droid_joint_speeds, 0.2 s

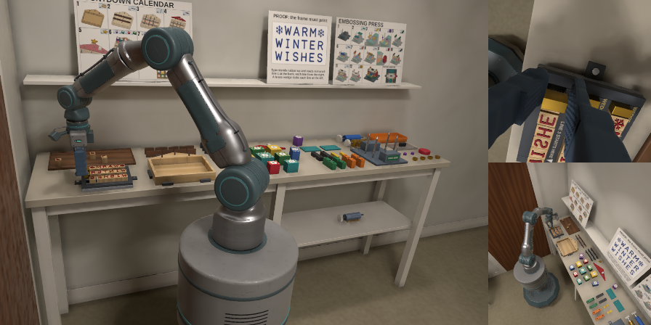R joints -57 31 94 0 55 137, 340 483 62, 0 0 -100, 98 19 0, 23. Torso joints 39. Base. Camera -867 211 609, 90 -21 -38, -19 -98 9

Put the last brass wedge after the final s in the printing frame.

[-0.03, -0.02, 0.19, -0.08, -0.29, 0.08, 0.84, 0.000, 0.000, 0.000, 0.00]
